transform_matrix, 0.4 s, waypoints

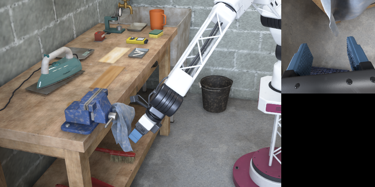R 605 949 870, 58 9 -81, -8 -98 -16, 64. Camera 204 2021 1619, 30 -84 -45, -95 -32 -4
matrix: 0.812 -0.076 0.579 0.605 -0.153 -0.985 0.085 0.949 0.564 -0.158 -0.811 0.870; gripper: 0.064

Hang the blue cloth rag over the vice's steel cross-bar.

matrix: 0.811 -0.076 0.579 0.551 -0.153 -0.984 0.085 0.918 0.564 -0.158 -0.811 0.899; gripper: 0.093
